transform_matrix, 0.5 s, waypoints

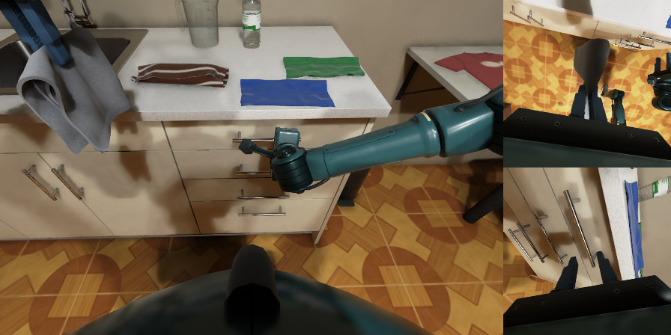R 559 -70 854, 86 0 -51, 51 -8 86, 36. L 437 269 1134, 7 1 -100, -1 -100 -1, 9. Base. Head 0 48. Camera 108 0 1269, 67 0 -74, 0 -100 0
right matrix: 0.041 0.507 0.861 0.559 0.996 -0.084 0.002 -0.070 0.074 0.858 -0.508 0.854; gripper: 0.036
left matrix: 0.998 -0.005 0.067 0.437 -0.006 -1.000 0.009 0.269 0.067 -0.010 -0.998 1.134; gripper: 0.009
base: 0.000 0.000 0.000
head: 0.002 0.838

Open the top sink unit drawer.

right matrix: 0.002 0.498 0.867 0.563 1.000 -0.001 -0.001 -0.067 0.000 0.867 -0.498 0.852
left matrix: 0.998 0.000 0.067 0.434 -0.001 -1.000 0.009 0.269 0.067 -0.009 -0.998 1.136; gripper: 0.006
head: 0.002 0.836
